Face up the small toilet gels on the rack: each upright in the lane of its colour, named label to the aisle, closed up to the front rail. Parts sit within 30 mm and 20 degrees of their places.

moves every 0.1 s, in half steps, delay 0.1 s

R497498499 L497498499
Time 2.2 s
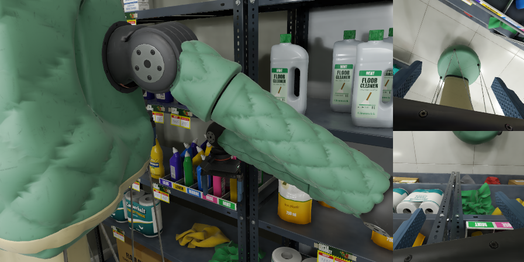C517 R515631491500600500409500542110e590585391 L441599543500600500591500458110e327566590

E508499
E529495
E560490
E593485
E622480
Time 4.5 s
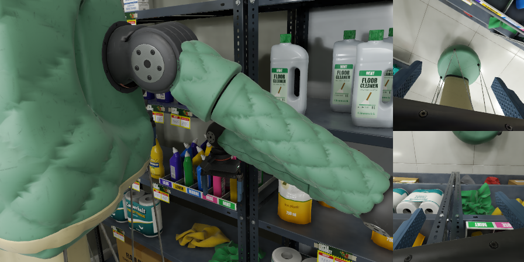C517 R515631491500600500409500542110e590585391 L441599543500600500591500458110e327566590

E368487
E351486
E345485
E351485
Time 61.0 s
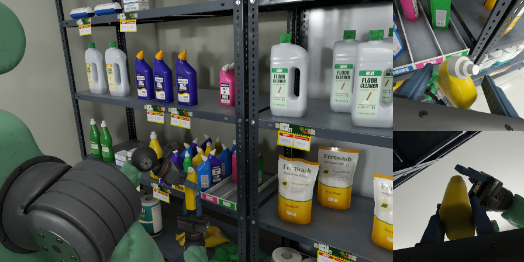C517 R488641514500400500407500537036e492689388 L494630516577559525531500405077e362680471

R497496499500482500500 L497496499500496500500
R499496498500464500500 L496496500500488500500
R499494498500440500500 L496496502500482500500
R498496496500424500500 L496496502500476500500
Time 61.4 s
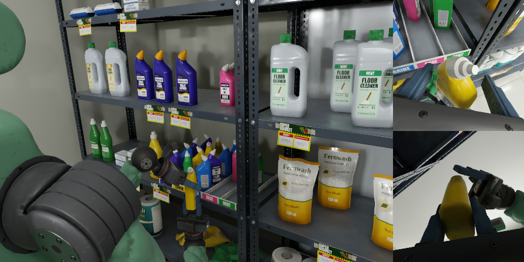C517 R488641515500400500404500529036e494688388 L493630516576559527533500406077e362680470

R499496498502418499500 L496496502500474500500
R499494498502414499500e567468522 L496494500500474500500
R497494499501412497500 L494494501502474499500
R497496499499418498500 L495494503502474499500
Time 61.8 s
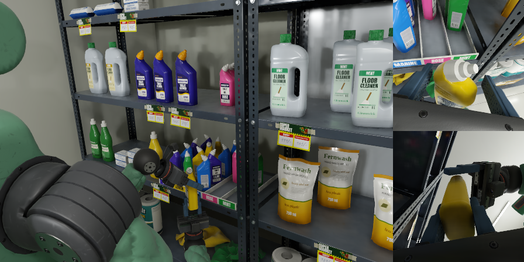C517 R488641514501400500404499474036e507683390 L493630517570559539549500413077e367682465

R497494499500432500500 L495494503500474500500
R496494497500450500500 L492496502500474500500
R497494499502474499500 L494496501500474500500
R497496499 L494496501500476500500
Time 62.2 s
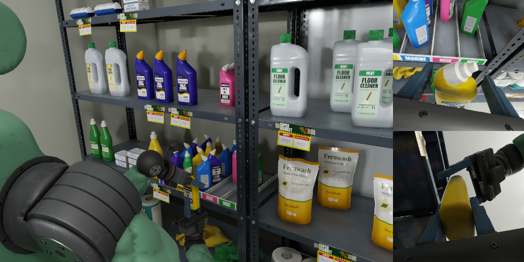C517 R488641514500400500435500424036e516678392 L492629518560559554567500425077e372683460

L494494501500480500500
L494494501500484500500
L496496500
hold
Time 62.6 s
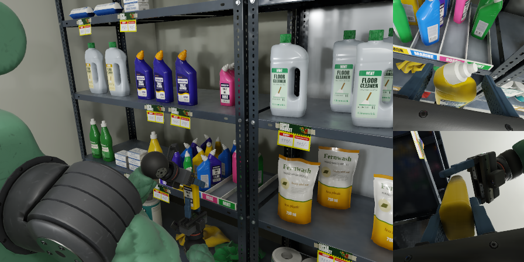C517 R488641514500400500437500422036e517678393 L491629518552559562577500436077e377684457

hold
L497496499502500499460
R497496499 L496496497502500499460
L496496497500500500460
